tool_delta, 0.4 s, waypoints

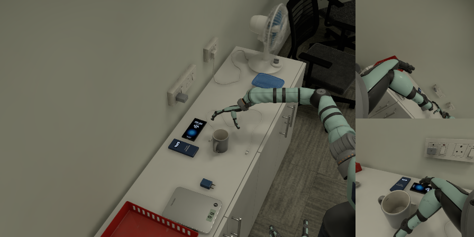R 141 1337 1325, -33 74 -59, -87 0 49, 81, tips 12 -28 92, 18 108 92, 3 108 93. L 260 1039 603, -8 -6 100, 98 -19 6, 81, tips 13 10 103, 18 -89 104, 3 -89 105. Camera 1453, -4 69 72, 100 6 0

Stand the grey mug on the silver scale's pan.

R500500554t500506504i500493506m500493506 L500500500500500500500
